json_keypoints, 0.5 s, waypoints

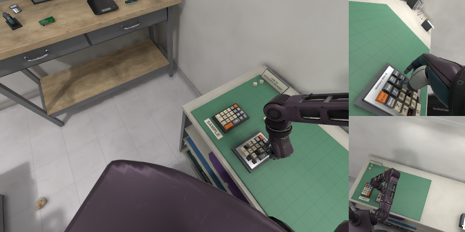R 378 -239 56, 1 2 -100, -58 -81 -2, 12, tips 13 22 105, 13 57 106, 5 37 60, -8 34 55, -18 32 50. Base. Camera 109 25 586, 42 20 -89, 42 -91 0
{"arm": {"points": [377.1, -241.0, 175.7, 387.5, -225.8, 56.0, 368.8, -251.9, 55.4], "thumb": [13.1, 22.2, 104.5], "index": [13.2, 56.6, 105.7], "middle": [5.4, 37.2, 60.2], "ring": [-8.3, 34.4, 54.6], "little": [-18.0, 32.4, 49.8]}, "base": [0.0, 0.0, 0.000]}

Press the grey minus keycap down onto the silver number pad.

{"arm": {"points": [377.6, -237.0, 176.1, 395.0, -212.6, 58.9, 376.6, -238.2, 55.1], "thumb": [13.2, 22.0, 104.5], "index": [13.0, 56.4, 105.6], "middle": [5.4, 36.2, 62.4], "ring": [-8.3, 33.3, 55.6], "little": [-17.4, 32.5, 49.4]}, "base": [-0.1, -0.1, 0.000]}
